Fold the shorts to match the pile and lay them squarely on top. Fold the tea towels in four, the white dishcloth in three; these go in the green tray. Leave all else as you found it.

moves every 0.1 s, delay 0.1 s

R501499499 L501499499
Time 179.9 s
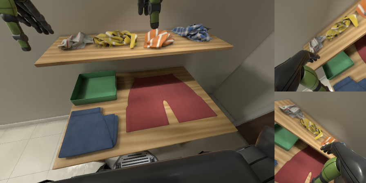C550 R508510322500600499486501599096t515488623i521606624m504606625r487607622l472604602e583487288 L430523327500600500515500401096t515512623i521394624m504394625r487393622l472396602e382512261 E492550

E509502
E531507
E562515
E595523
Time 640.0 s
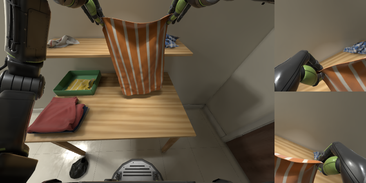C546 R535516377466581547500450587000t514540625i522549625m504547626r487547622l472549609e603499277 L464516377526584548500550413000t513462624i519452625m504454625r487453621l472451610e409548310 E500546

hold
hold
hold
hold
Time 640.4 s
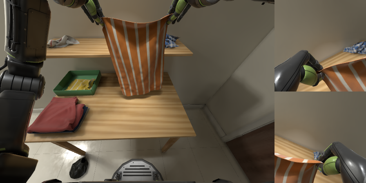C546 R535516377466581547500450587000t514540625i522549625m504547626r487547622l472549609e603499277 L464516377526584548500550413000t513462624i519452625m504454625r487453621l472451610e409548310 E500546

hold
hold
hold
hold
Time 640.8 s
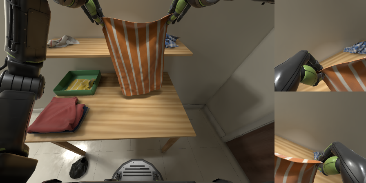C546 R535516377466581547500450587000t514540625i522549625m504547626r487547622l472549609e603499277 L464516377526584548500550413000t513462624i519452625m504454625r487453621l472451610e409548310 E500546

hold
hold
hold
R501505503500501498500 L499501503
R501511507499502496500 L498504507499499501500
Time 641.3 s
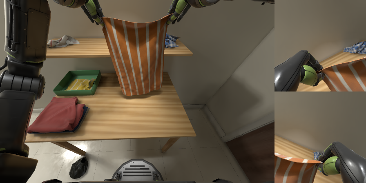C546 R535516378466582547500450587000t514540625i522549625m504547626r487547622l472549609e603499277 L464516378526584548500550413000t513462624i519452625m504454625r487453621l472451610e410548310 E500546

R500513508499503495500 L498506508499499502500
R501513506499503495500 L499506506499499502500
R500513503499502495500e496503508 L499507503499499502500
R500513501499502496500e498507510 L499508501499499502500
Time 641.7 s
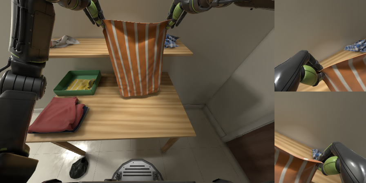C546 R536522381474585547500452588000t514540625i522549625m504547626r487547622l472549609e600499280 L463519381523585547500548412000t513462624i519452625m504454625r487453621l472451610e410548310 E500546

R500514499498502497500e499506508 L500509500498499501500
R500514498498502498500 L500510498497500500500
R500514495498501499500 L500512495497500500500
R500514492497500499500 L499514492498500500500
